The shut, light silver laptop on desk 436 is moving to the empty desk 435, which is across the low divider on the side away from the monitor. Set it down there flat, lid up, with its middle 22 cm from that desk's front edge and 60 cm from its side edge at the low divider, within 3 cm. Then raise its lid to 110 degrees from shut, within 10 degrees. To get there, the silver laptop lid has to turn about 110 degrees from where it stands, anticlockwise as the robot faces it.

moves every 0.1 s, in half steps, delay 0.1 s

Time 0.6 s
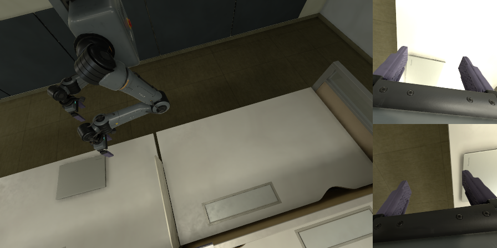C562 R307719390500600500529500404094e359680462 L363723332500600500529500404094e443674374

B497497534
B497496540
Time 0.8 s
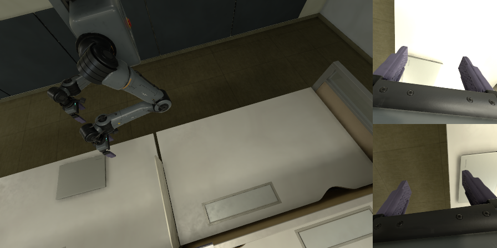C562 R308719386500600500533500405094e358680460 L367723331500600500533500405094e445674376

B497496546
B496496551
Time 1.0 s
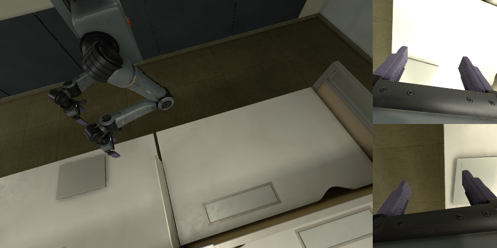C562 R311719383500600500537500407094e356680459 L372723331500600500537500407094e448674380

B495496556
B495495561
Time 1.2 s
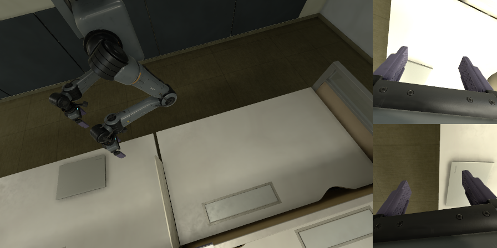C562 R314719378500600500543500410094e354680457 L379723330500600500543500410094e452674385

B495494565
B495494569
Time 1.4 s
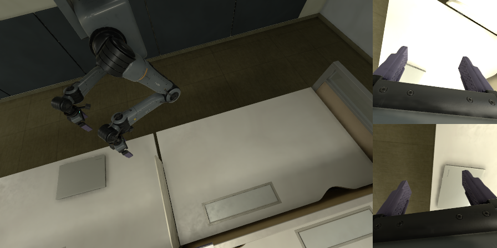C562 R321719370500600500553500415094e352680454 L391723330500600500553500415094e456674392

B495494573
B495494576
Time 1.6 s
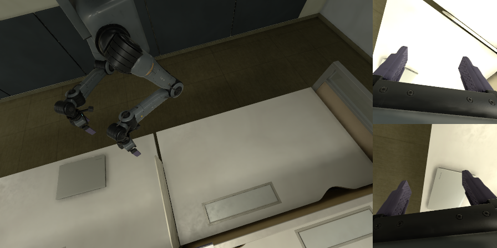C562 R326719365500600500560500420094e350680450 L398723331500600500560500420094e459674399

B494493579
B494493581
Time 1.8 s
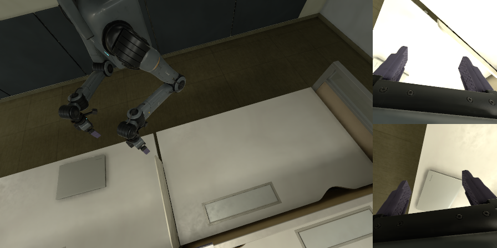C562 R334719359500600500569500427094e348680446 L410723333500600500569500427094e463674408

B494493582
B494493583
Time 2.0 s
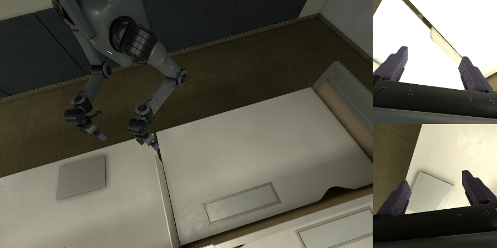C562 R343719353500600500577500436094e346680441 L422723337500600500577500436094e465674418

B494493584
B494493583
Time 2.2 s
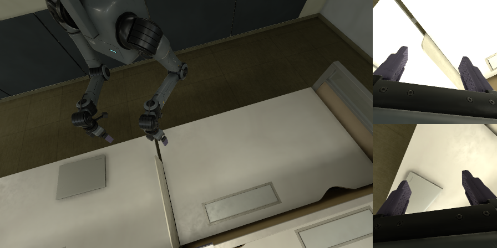C562 R356719347500600500586500449094e345680436 L436723344500600500586500449094e466674429

B494493582
B494493581
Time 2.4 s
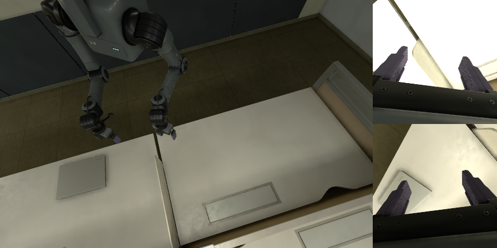C562 R367719344500600500592500461094e345680431 L447723351500600500592500461094e465674439

B494493579
B494494577
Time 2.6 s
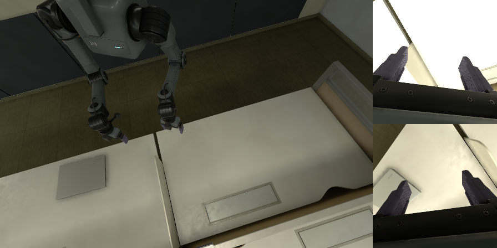C562 R375719343500600500595500470094e345680426 L454723357500600500595500470094e464674449

B495494574
B495494570
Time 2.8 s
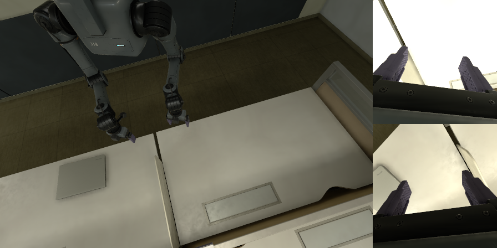C562 R388719343500600500599500485094e346680421 L465723369500600500599500485094e461674458

B495494566
B495495561
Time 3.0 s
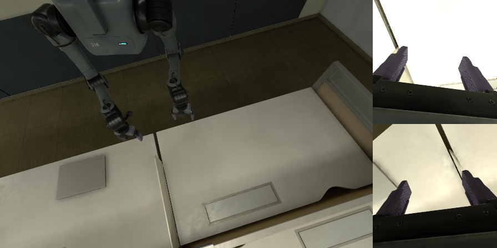C562 R398719344500600500600500495094e347680417 L471723378500600500600500495094e457674467

B496495557
B496496552
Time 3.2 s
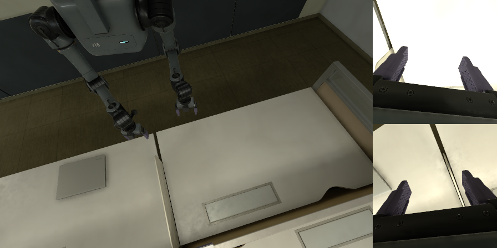C562 R406719345500600500600500505094e349680413 L476723386500600500600500505094e454674473

B496496546
B497497540
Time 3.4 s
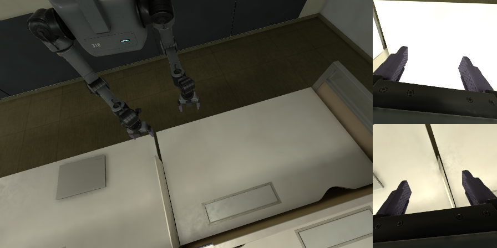C562 R413719347500600500599500513094e350680411 L479723394500600500599500513094e450674479

B498497535
B498498528
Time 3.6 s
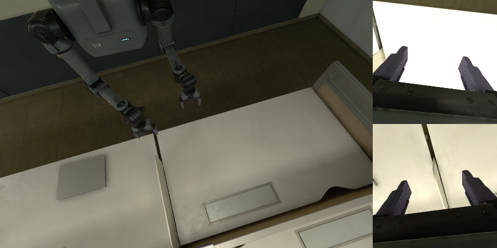C562 R418719350500600500598500520094e352680408 L481723400500600500598500520094e447674483

B498498521
B499499515
